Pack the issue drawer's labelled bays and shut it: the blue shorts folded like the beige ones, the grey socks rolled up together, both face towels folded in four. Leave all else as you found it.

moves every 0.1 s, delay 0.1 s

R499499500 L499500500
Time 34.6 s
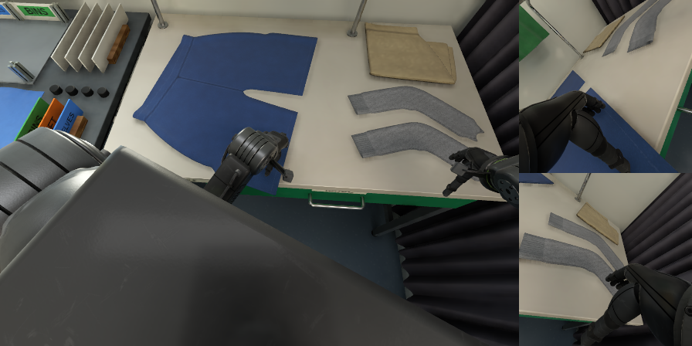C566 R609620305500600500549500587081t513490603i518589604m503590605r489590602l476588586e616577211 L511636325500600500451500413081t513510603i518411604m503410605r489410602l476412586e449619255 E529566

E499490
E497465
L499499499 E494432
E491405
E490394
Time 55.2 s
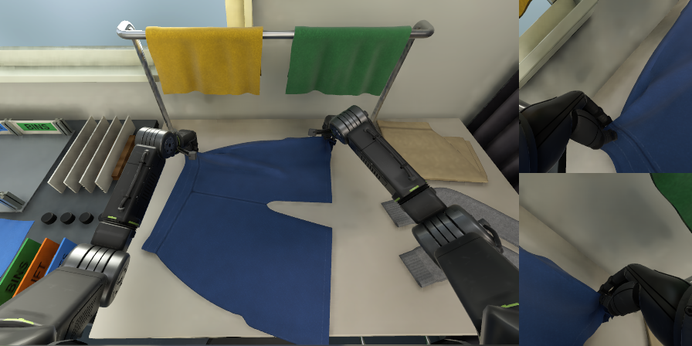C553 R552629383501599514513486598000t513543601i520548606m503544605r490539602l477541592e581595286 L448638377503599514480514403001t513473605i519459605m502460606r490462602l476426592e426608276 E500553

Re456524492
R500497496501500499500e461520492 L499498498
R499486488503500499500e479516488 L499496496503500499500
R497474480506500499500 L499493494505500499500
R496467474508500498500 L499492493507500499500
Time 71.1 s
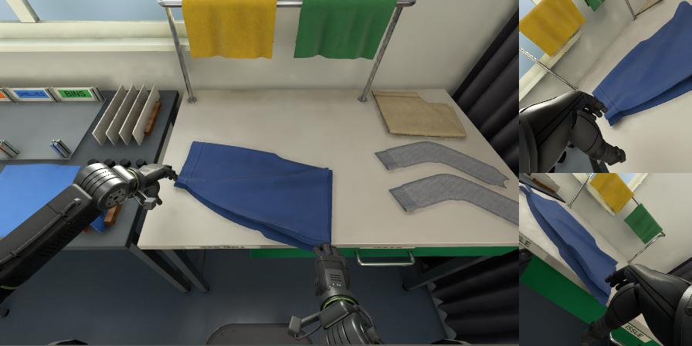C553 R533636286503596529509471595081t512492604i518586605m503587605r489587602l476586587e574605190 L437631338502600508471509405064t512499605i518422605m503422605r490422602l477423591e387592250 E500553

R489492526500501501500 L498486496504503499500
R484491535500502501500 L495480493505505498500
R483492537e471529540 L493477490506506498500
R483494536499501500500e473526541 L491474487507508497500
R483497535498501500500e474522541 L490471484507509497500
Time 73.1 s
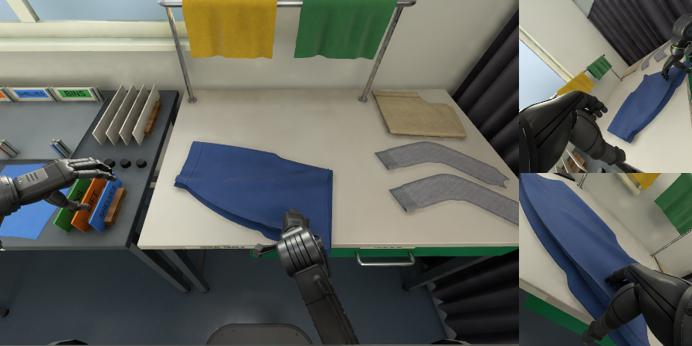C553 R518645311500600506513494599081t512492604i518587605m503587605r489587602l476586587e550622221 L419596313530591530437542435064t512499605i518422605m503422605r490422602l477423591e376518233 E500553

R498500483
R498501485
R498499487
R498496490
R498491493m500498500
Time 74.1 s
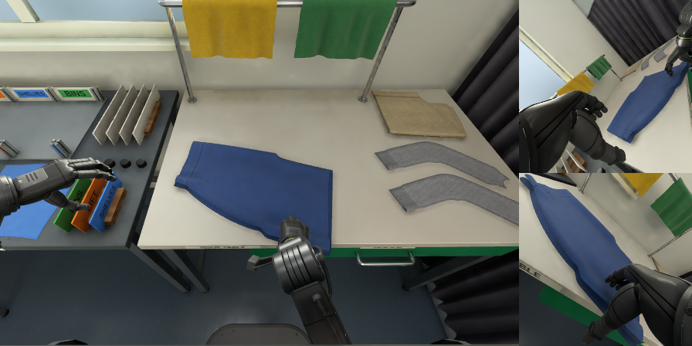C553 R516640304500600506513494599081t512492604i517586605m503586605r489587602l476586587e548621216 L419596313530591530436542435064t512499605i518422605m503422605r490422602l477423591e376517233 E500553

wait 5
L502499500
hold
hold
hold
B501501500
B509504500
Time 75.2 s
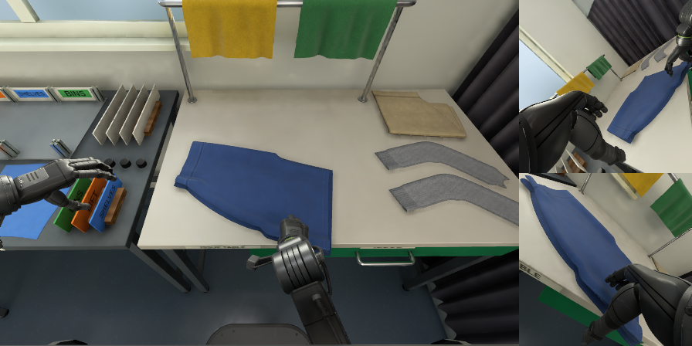C553 R516639304500600506513494599081t512492604i517586605m503587605r489587602l476586587e548621216 L419596314530591530436542435064t512499605i518422605m503422605r490422602l477423591e376518233 E500553

B522510501
B535516502
L498503506 B545520502
B550522502
B550523503
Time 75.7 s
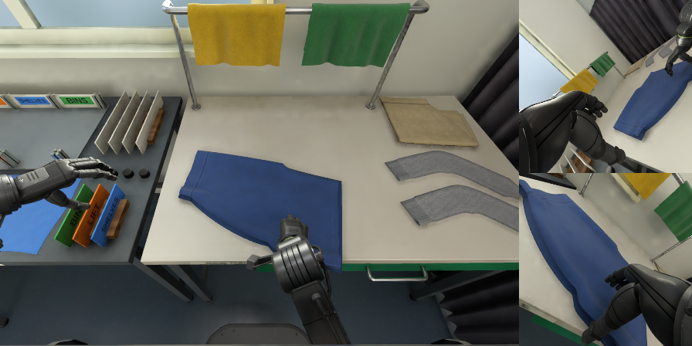C553 R515639305500600506513494599081t512492604i517586605m503587605r489587602l476586587e547621217 L418596314529591530436542435064t512499605i518422605m503422605r490422602l477423591e376518234 E500553

B544521502
B534516502
B522509501
hold
hold
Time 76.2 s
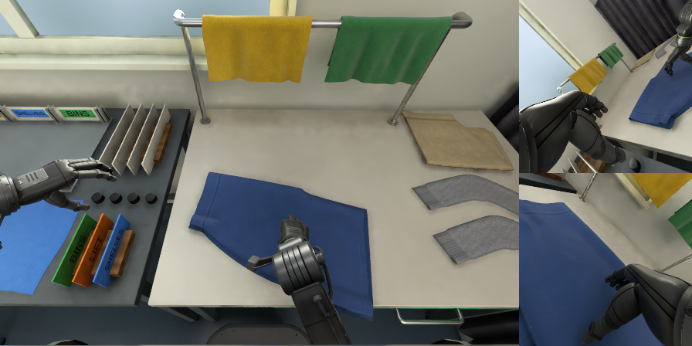C553 R516640303501600505513495599081t512492604i517586605m503587605r489587602l476586587e549621214 L419596313530591530437542435064t512499605i518422605m503422605r490422602l477423591e377517231 E500553

hold
hold
hold
L500501502
hold
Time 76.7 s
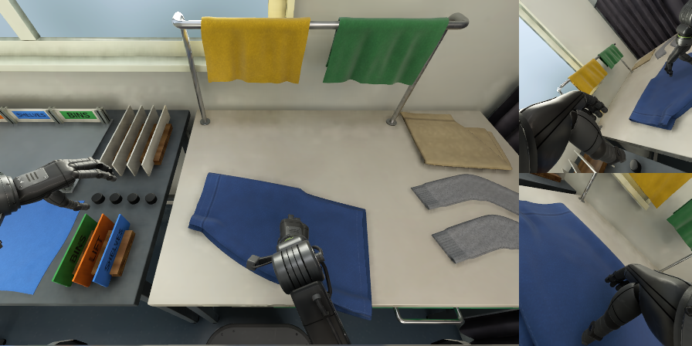C553 R516639304500600506513494599081t512492604i517586605m503587605r489587602l476586587e548621216 L419596314530591530436542435064t512499605i518422605m503422605r490422602l477423591e376518233 E500553

hold
hold
hold
hold
R501495501504495500500t500505500i500497500m500496500r500497500l500497502
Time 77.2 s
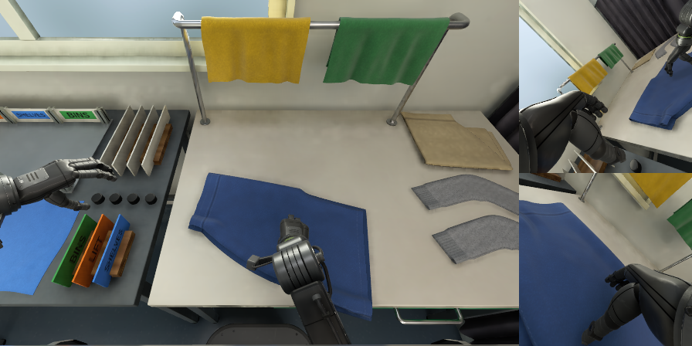C553 R516639304500600506513494599081t512492604i517586605m503587605r489587602l476586587e548621216 L419596314530591530436542435064t512499605i518422605m503422605r490422602l477423591e376518233 E500553

R501490503508489501500t500511500i500492500m500490500r500491500l501492504
R500487505510485501500t500513500i500489500m500488500r500489500l501491504
R499487507510484501500t500507500m500493500r500494500l500493503
R496488508510484501500t500509500i500495500m500497500r500493500l500495501
R495488509509483500500t500502500i500499500m500498500r500499500l500499500
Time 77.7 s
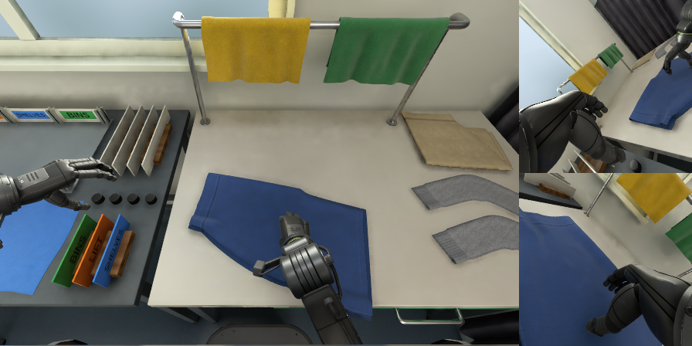C553 R515636306498599515499485599058t513505604i517575605m503575605r490577602l477577591e555621216 L419596314530591530436542435064t512499605i518422605m503422605r490422602l477423591e376518233 E500553

R493490508507483500500t500505500i500498500r500496500l500499500
R492492509504483500500t501513499i500493500m500496500r500498500
R490494510502482500500t500499500i500498500m500498500
R487495511501482499500
R483496512500482499500
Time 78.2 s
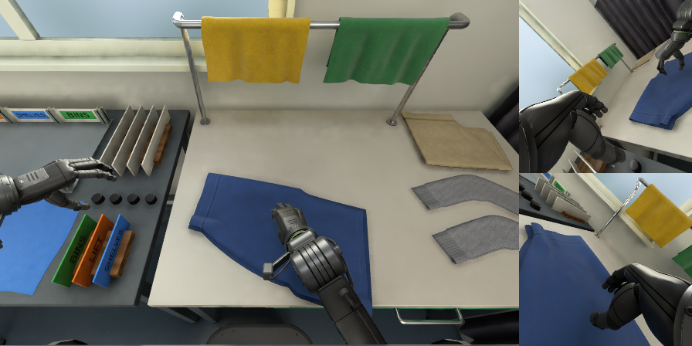C553 R512632310494597523475476594043t513515604i517570605m503572605r490572602l477574592e564622223 L419596314530591530436542435064t512499605i518422605m503422605r490422602l477423591e376518233 E500553

R479496514499482499500
R474496516498481498500
R471496518497481498500
R468496519497481498500e495496551
R466496520497481498500e499492557
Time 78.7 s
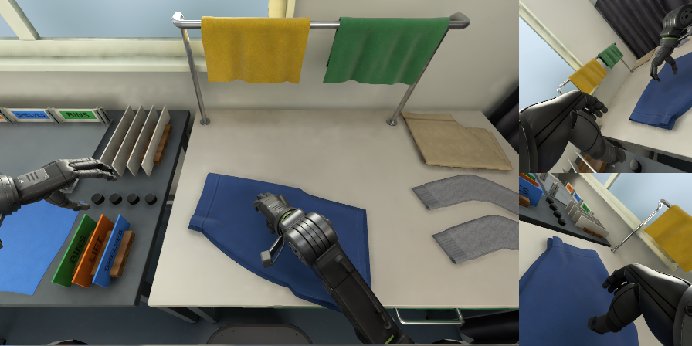C553 R502631316491598519450479584052t513508604i517572605m503572605r490572602l477574592e565622239 L419596314530591530436542435064t512499605i518422605m503422605r490422602l477423591e376518233 E500553

R464497520497481498500e499488560
R464497520496481498500e500483562
R464497519496481498500e499477563
R464497519496482498500e498472562
R465498518496482498500e495470558
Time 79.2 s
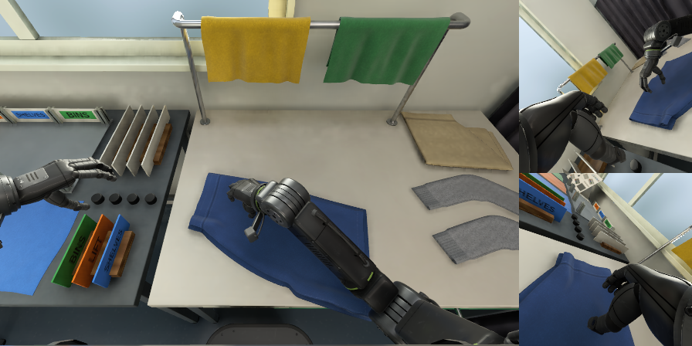C553 R487630325491599512429485569052t513508604i517572605m503572605r490572602l477574592e565617263 L419596314530591530436542435064t512499605i518422605m503422605r490422602l477423591e376518233 E500553

R467498517496482498500e490469552
R469499515496482497500e487470546
R472500514496483497500e481473538
R473504512497483495500
R473507511497483494500
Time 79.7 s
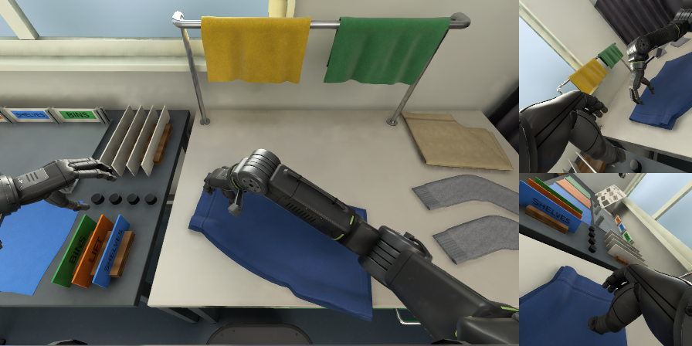C553 R473630331494600504413493549052t513508604i517572605m503572605r490572602l477574592e560605284 L419596313530591530436542435064t512499605i518422605m503422605r490422602l477423591e376517233 E500553

R474512509497484493500
R474515508497484492500
R475517507498484491500e461476517
R477517506498485491500e462473517
R485512505499489493500e472478512
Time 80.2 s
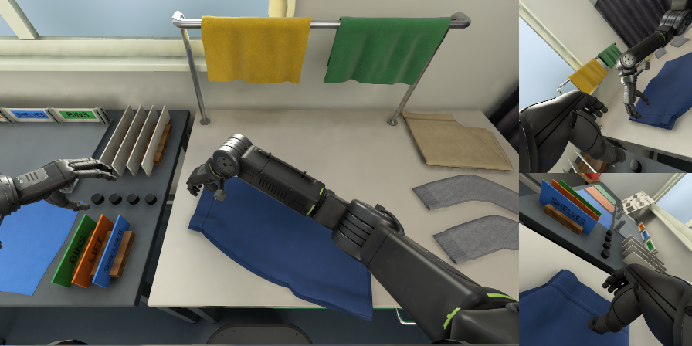C553 R463636335504600498404505526052t513508604i517572605m503572605r490572602l477574592e546596293 L419596313530591530436542435064t512499605i518422605m503422605r490422602l477423591e376517233 E500553

Re484488507
R498501500
hold
hold
hold
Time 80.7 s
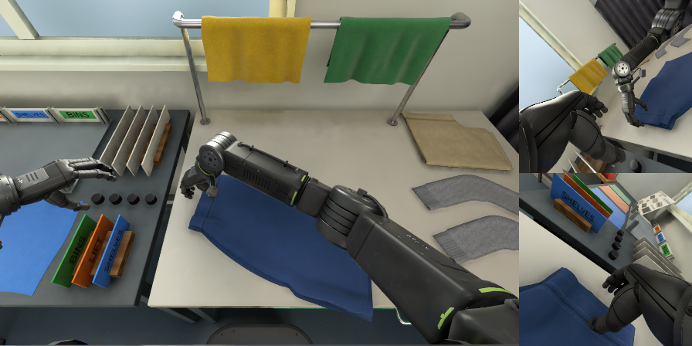C553 R459639337511599498402511517052t513508604i517572605m503572605r490572602l477574592e540591296 L419596313530591530436542435064t512499605i518422605m503422605r490422602l477423591e376517233 E500553

R501503499
R502507499e501498501
R503510499e502497502
R504511499e502498502
Re501499501
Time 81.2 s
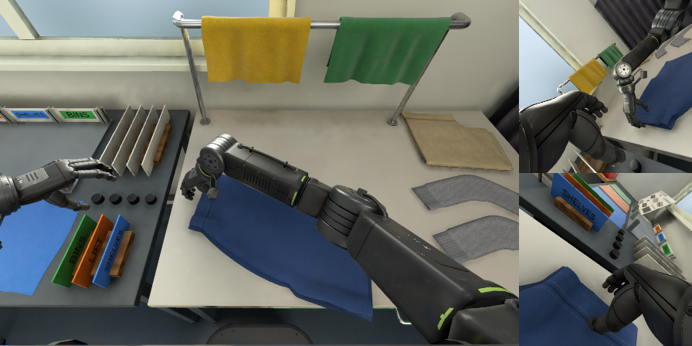C553 R459641337511599498402511517052t513508604i517572605m503572605r490572602l477574592e540591296 L419596313530591530436542435064t512499605i518422605m503422605r490422602l477423591e376517233 E500553

R502504499
hold
hold
hold
R501502499
R501504499e500498501
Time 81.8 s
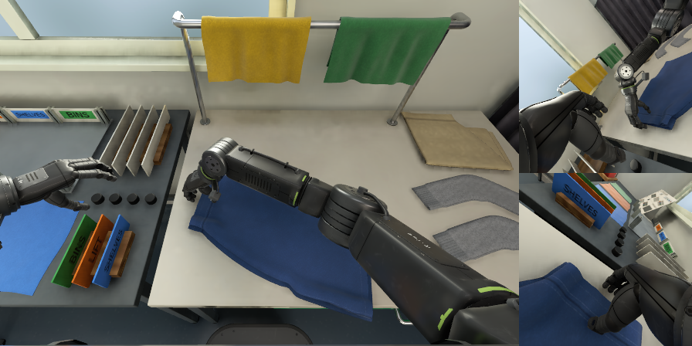C553 R459643337511599498402511517052t513508604i517572605m503572605r490572602l477574592e541591296 L419596313530591530436542435064t512499605i518422605m503422605r490422602l477423591e376517233 E500553

R501507498e500497502
R502507499e500496503
Re500497502
hold
hold
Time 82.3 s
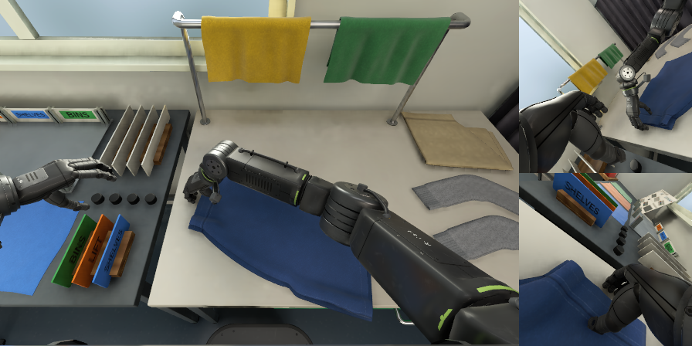C553 R459645337510599498402510517052t513508604i517572605m503572605r490572602l477574592e541590297 L419596313530591530436542435064t512499605i518422605m503422605r490422602l477423591e376517233 E500553

hold
R503503499501500503500t500503500i500497500m500497500r500498500l500497500
R504503498501500507500t500505500i500495500m500495500r500495500l500495500
R505503498l500495500
R506502498t500505500i500495500m500495500r500495500l500495500
R505502498i500495500m500495500r500495500l500495500
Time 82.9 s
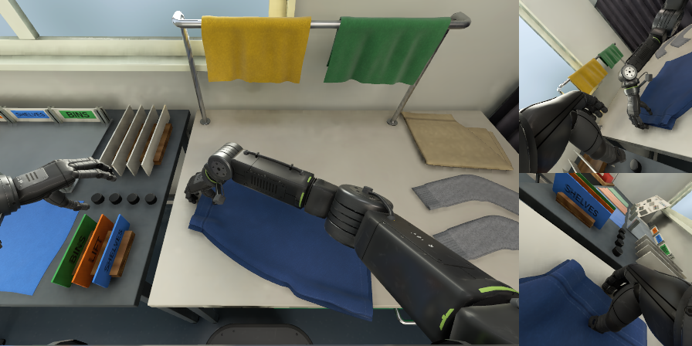C553 R460645337505600499402505517046t512510604i518568605m503568605r490568602l477569592e544591297 L419596313530591530436542435064t512499605i518422605m503422605r490422602l477423591e376517233 E500553

R504502498500500500500t500504500i500495500m500495500r500495500l500495500
R504502498500500499500t501504500i500495500m500495500r500495500l500495500
R505502498500500498500t501504500i500495500m500495500r500494500l500495500
R505502498t501504500i500495500m500495500r500494500l500495500
R505502498500500498500t501504500i500495500m500495500r500494500l500495500
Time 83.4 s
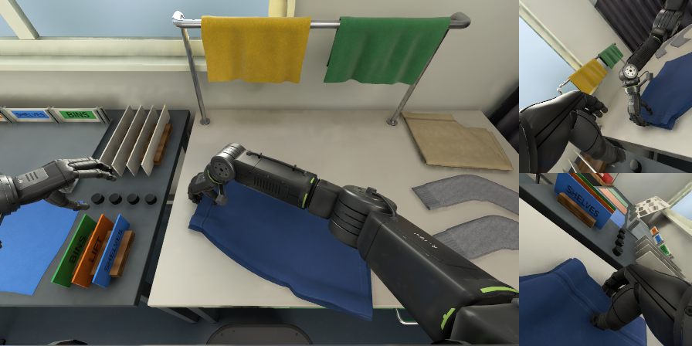C553 R461645336505600499402505517033t512515604i517561605m503560605r490560603l477561592e545591297 L419596313530591530436542435064t512499605i518422605m503422605r490422602l477423591e376517233 E500553

R505502498500500498500t501504500i500495500m500495500r500494500l500495500
R504502498499500498500i500494500m500495500r500494500l500495500
R504502498499500497500t501504501i500494500m500495500r500494500l500495500
R504502498499500497500i500494500m500495500r500494499l500495500
R505502498499500496500t501505500i500493500m500494500r500493499l500495500
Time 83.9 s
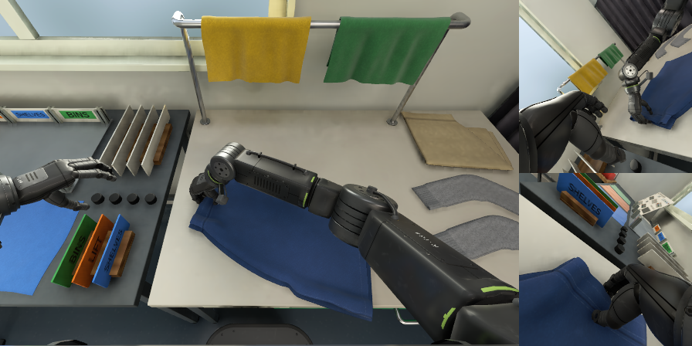C553 R462645336508600498402509517023t512518604i517554606m503554606r490552603l477553592e545591297 L419596313530591530436542435064t512499605i518422605m503422605r490422602l477423591e376517233 E500553

R505502499499500495500t501507500i500493500m500494500r500494499l500495500
R505502499499500495500t501507500i500493500m500494500r500495500l500494500
R504502498499500494500t501507500i500492499m500494500r500495500l500494500e495492504
R504502498499500494500t500508499i500491498m500493499r500495500l501494500e495489506
R504502498499500494500t500504499m500493498r500495500l501495500e495489506
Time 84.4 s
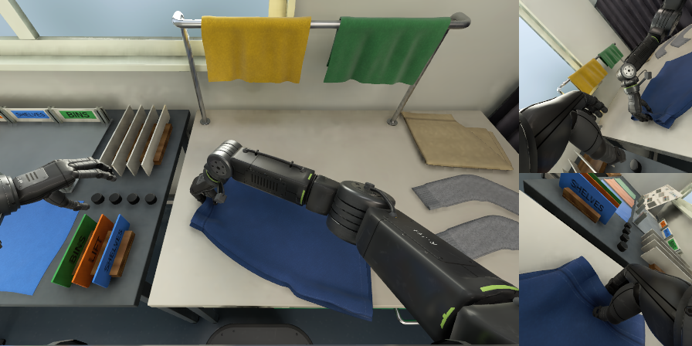C553 R464645336515599497403515517010t512523605i518546607m503546606r489544602l476545592e544589298 L419596313530591530436542435064t512499605i518422605m503422605r490422602l477423591e376517233 E500553

Rt501507499i500495499m500497499r500496500e496492504
Rt502519495i499490496m501495497
Rt504531488i498484493m501492495
Rt505538482i497481490m501489494
hold
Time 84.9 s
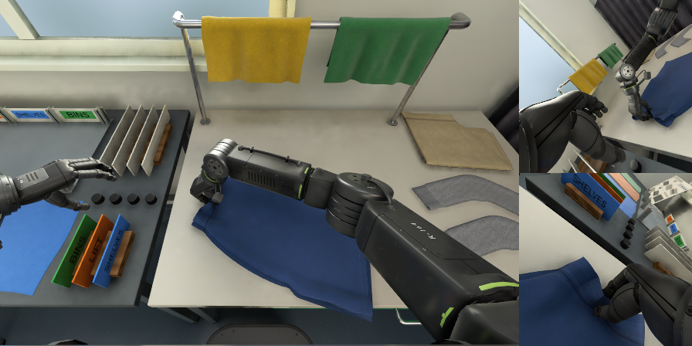C553 R465645335520598496404520517005t512525605i518542605m503544606r489539602l477540592e543586300 L419596313530591530436542435064t512499605i518422605m503422605r490422602l477423591e376517233 E500553

Ri498480490
Rt504533484
hold
Rm501487493
hold
R504496499i498478489
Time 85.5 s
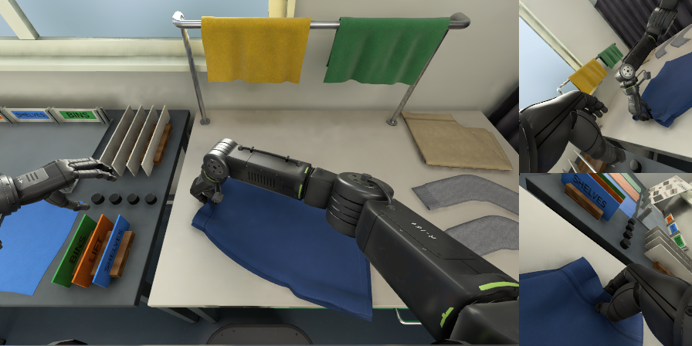C553 R465645336520598496404521517003t513529604i518544606m502545607r489538602l477540592e543586300 L419596313530591530436542435064t512499605i518422605m503422605r490422602l477423591e376518233 E500553

R508486498
R512476497500500501500t504533484
R514469496501501503500
R516466495501501507500
R518466495502501510500t504533483i497477489
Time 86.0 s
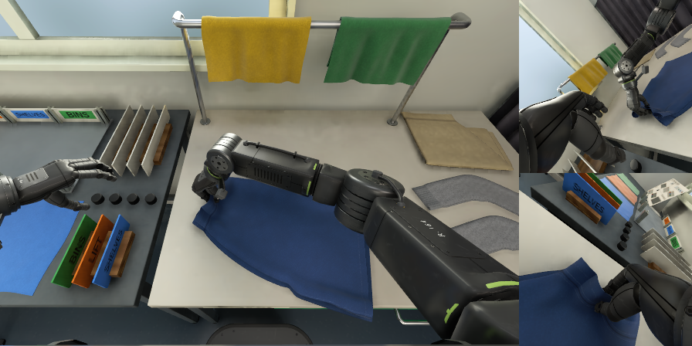C553 R468639335519598496403519517002t513529604i518544606m501544607r489538602l477540592e548585301 L419596313530591530436542435064t512499605i518422605m503422605r490422602l477423591e376517232 E500553

R520468495502501513500
R521469495502501514500
R523471495502501514500m504487494
R524472494502501513500
R526474493502501513500t504534483m504487493
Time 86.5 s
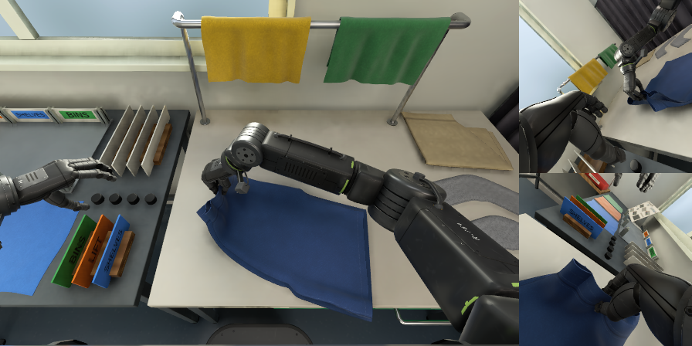C553 R474626333502600500402502519002t513529604i519544606m501543607r489538602l477540592e564585300 L419596313530591530436542435064t512499605i518422605m503422605r490422602l477423591e376517233 E500553

R528475493502501513500
R530476493502501514500
R531478493502501514500
R527482494502500512500
hold
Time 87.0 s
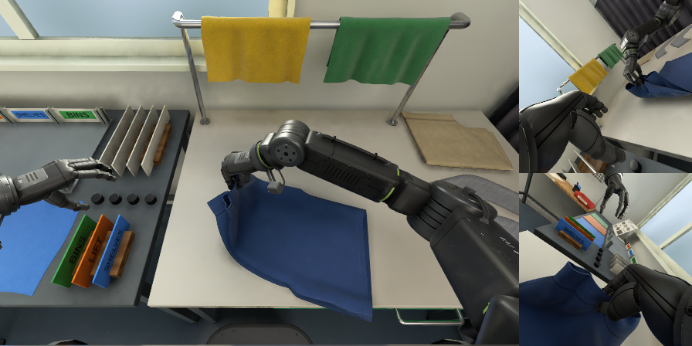C553 R485616331483598504404482520002t513529605i519544606m501543607r489538602l477540592e581586294 L419596313530591530436542435064t512499605i518422605m503422605r490422602l477423591e376517233 E500553

R508495497
R502498499500500501500
R501499499
hold
hold
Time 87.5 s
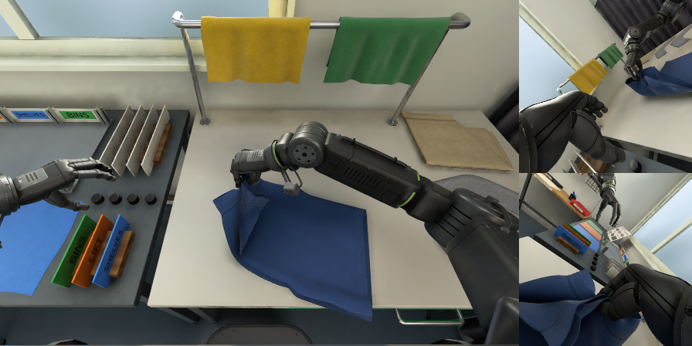C553 R489613330477597505405476520002t513530605i519544606m501543607r489538602l477540592e587587291 L419596313530591530436542435064t512499605i518422605m503422605r490422602l477423591e376517233 E500553

hold
hold
hold
B500499500
B498492500
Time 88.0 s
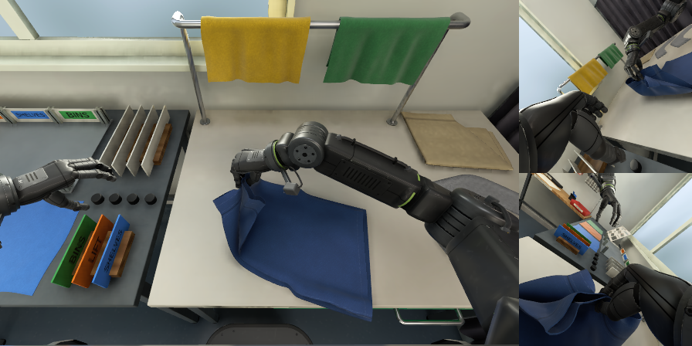C553 R489613330477597505405476520002t513530605i519544606m501543607r489538602l477540592e586587291 L419596313530591530436542435064t512499605i518422605m503422605r490422602l477423591e376517233 E500553

B496479500
B493466500
B490455500
B489446500
B488441500
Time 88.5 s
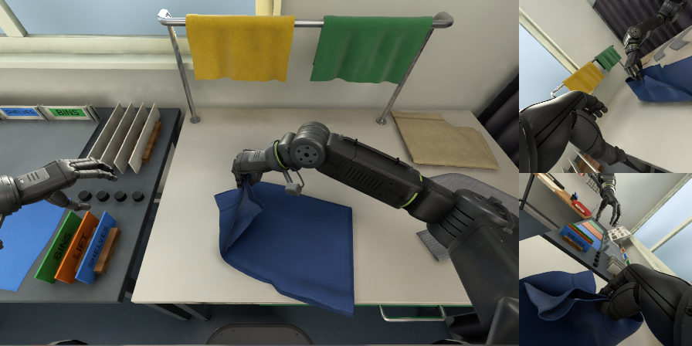C553 R490613330477597504405476520002t513530605i519544606m501543607r489538602l477540592e588587290 L420596313530591530436542435064t512499605i518422605m503422605r490422602l477423591e377517232 E500553

B487441500
B488443499
B490449499
B491458500
B493469500
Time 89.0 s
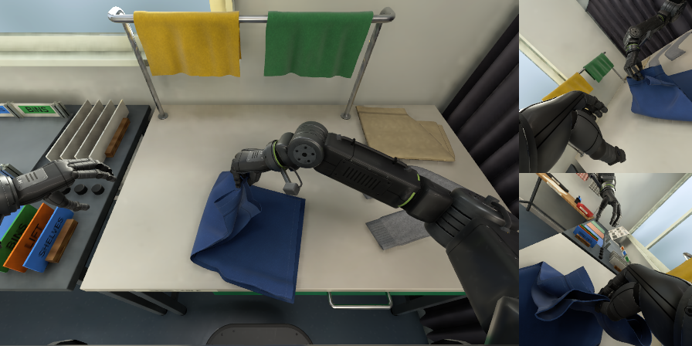C553 R489613330476597505405476520002t513530605i519544606m501543607r489538602l477540592e586587291 L418595313529591530436542435064t512499605i518422605m503422605r490422602l477423591e375518233 E500553

B496482500
hold
hold
hold
hold
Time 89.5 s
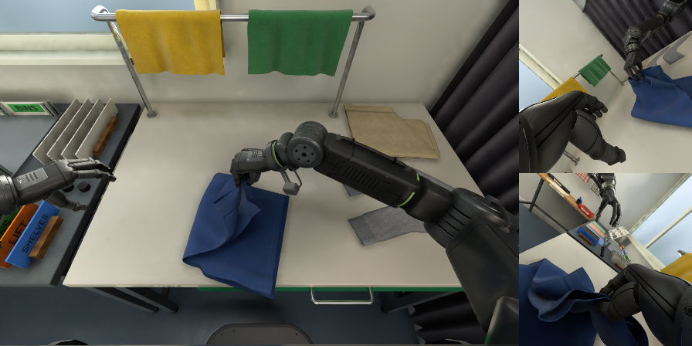C553 R489613330477597504405476520002t513530605i519544606m501543607r489538602l477540592e586587291 L418596313530591530436542435064t512499605i518422605m503422605r490422602l477423591e376518233 E500553

hold
hold
hold
hold
hold
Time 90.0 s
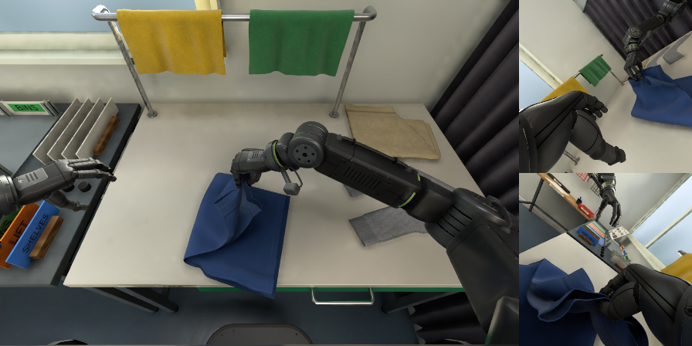C553 R489613330477597505405476520002t513530605i519544606m501543607r489538602l477540592e586587291 L418596313530591530436542435064t512499605i518422605m503422605r490422602l477423591e376517233 E500553

hold
hold
hold
hold
hold
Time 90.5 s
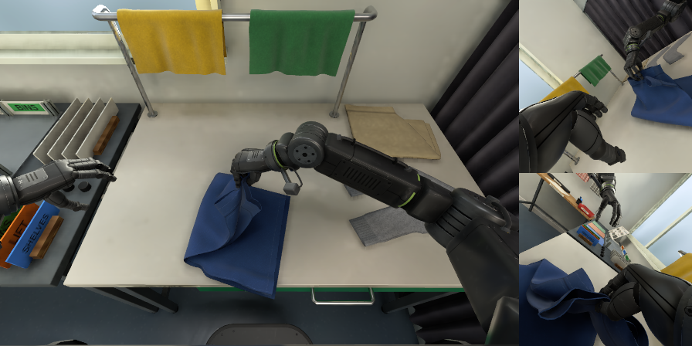C553 R489613330477597505405476520002t513530605i519544606m501543607r489538602l477540592e586587291 L419596313530591530436542435064t512499605i518422605m503422605r490422602l477423591e376517233 E500553

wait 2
R511500495501500506500
R521501491503500511500
R528504488504500515500
R530505487504500517500
R529508487503499517500
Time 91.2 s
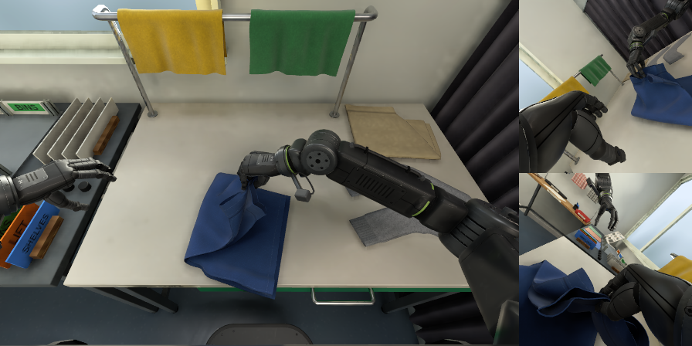C553 R494614328468594507408467519001t513530605i519545606m501543607r489538602l477540592e593588285 L419596313530591530436542435064t512499605i518422605m503422605r490422602l477423591e376517233 E500553

R528509489503500516500
R528511490503500516500
R527514491503500516500
R527518491503500516500
R526521492504500515500
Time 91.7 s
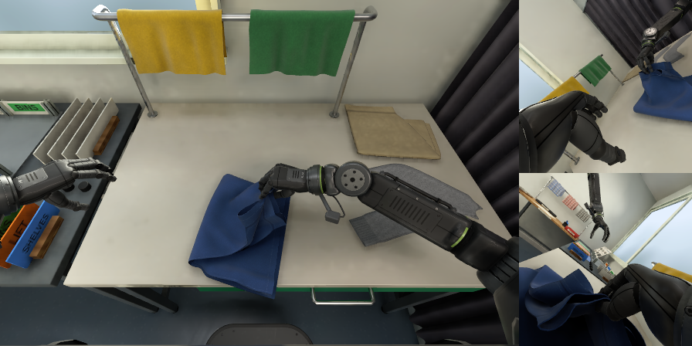C553 R504617324446584511418445517001t512530604i519545606m501543607r489538602l477540592e603593269 L418596313530591530436542435064t512499605i518422605m503422605r490422602l477423591e376518233 E500553

R525525493504500515500
R523526495503500514500
R517520496502501511500
R509511498
R503504498501500502500
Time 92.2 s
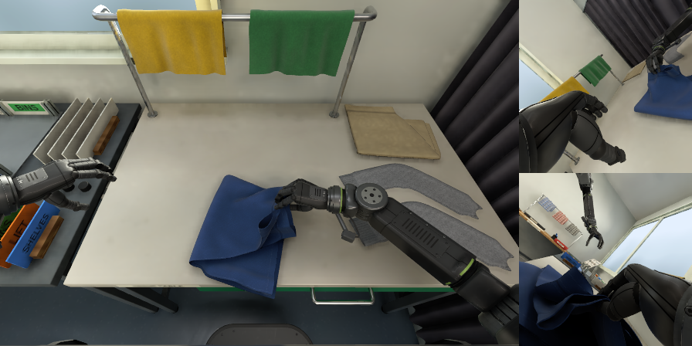C553 R513626322431571514431429514001t512530604i519544606m501543607r489538602l477540592e602602255 L418596313530591530436542435064t512499605i518422605m503422605r490422602l477423591e376518233 E500553

R501501499
hold
hold
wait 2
R502505500
R503511501500500499500
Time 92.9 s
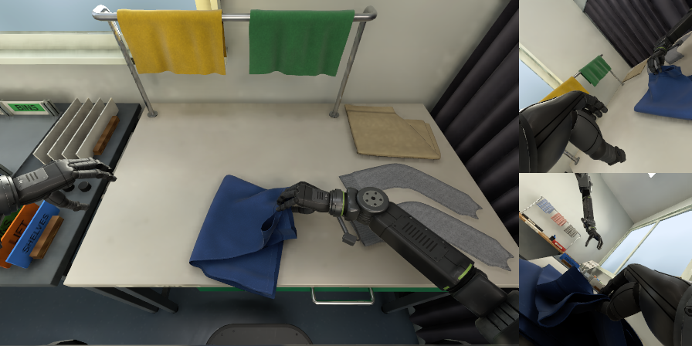C553 R514628322429569515432428514001t512530604i519544606m501543607r489538602l477540592e601603253 L418596313530591530436542435064t512499605i518422605m503422605r490422602l477423591e376518233 E500553

R504516502
R504517502
R504518502500500499500e496503502
R504518502500500498500
R504518502
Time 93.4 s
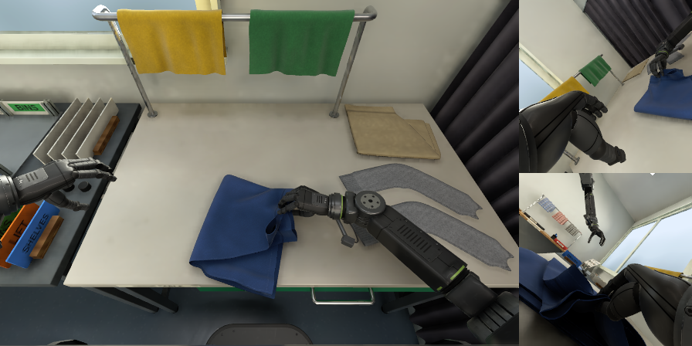C553 R515634323430570514431429514001t512530604i519544606m501543607r489538602l477540592e599605253 L418596313530591530436542435064t512499605i518422605m503422605r490422602l477423591e376518233 E500553

R504517502500501498500
R503512501
hold
R501502500
hold
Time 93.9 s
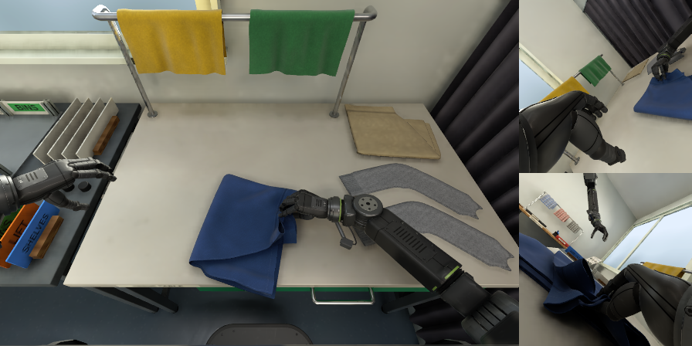C553 R516640323432572515430430515001t512530604i519544606m501543607r489538602l477540592e597606254 L418596313530591530436542435064t512499605i518422605m503422605r490422602l477423591e376517233 E500553

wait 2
R501500499500499499500t504529486i496480491m503489494r500502500l499502500
R501500499499500497500t502514494i498494496m502500497r500506500l497509501
R501499499499500496500t501495499i499510499m501512498r499518501l498519501
R501499498499500495500t500487500i499515499m502513499r500517500l500518500
R502499498499500494500t500485501i499516499m502512499l501511499
